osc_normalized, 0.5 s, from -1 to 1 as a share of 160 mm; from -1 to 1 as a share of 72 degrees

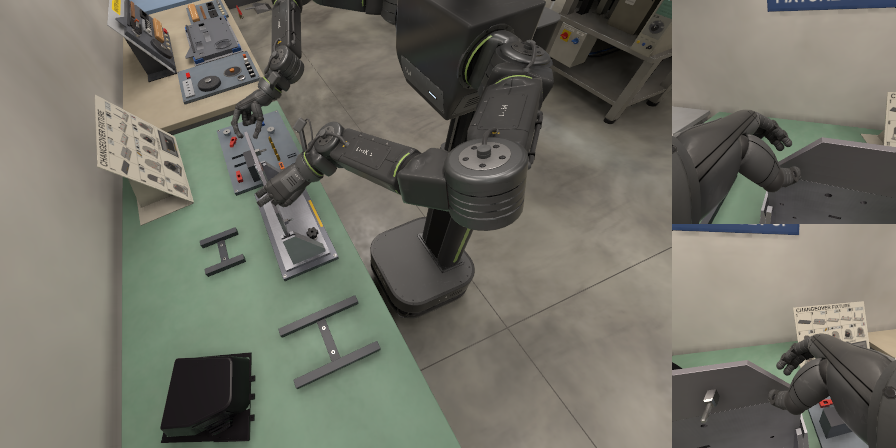R 570 -119 1178, 38 56 -74, 87 -49 8, 28, tips 12 20 104, 20 61 105, 5 61 105, -8 34 51, -18 34 46. L 569 106 1179, 39 -55 -74, -86 -50 -8, 29, tips 12 -19 103, 20 -58 105, 5 -62 105, -8 -34 51, -18 -34 45. Base. Camera 548 613 1701, -13 -56 -82, -92 37 -11

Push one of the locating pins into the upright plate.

[-0.081, -0.270, -0.062, -0.089, -0.020, 0.175, 0.27, 0.000, 0.000, 0.000, 0.000, -0.006, 0.001, 0.000, -0.006, 0.001, 0.001, 0.001, 0.012, -0.004, 0.002, 0.021, -0.193, 0.378, 0.428, 0.009, -0.113, -0.153, 0.25, 0.000, 0.000, 0.000, 0.000, -0.008, 0.006, 0.000, 0.006, 0.005, 0.001, -0.001, 0.016, -0.006, -0.005, 0.000, 0.000, 0.000, 0.000]
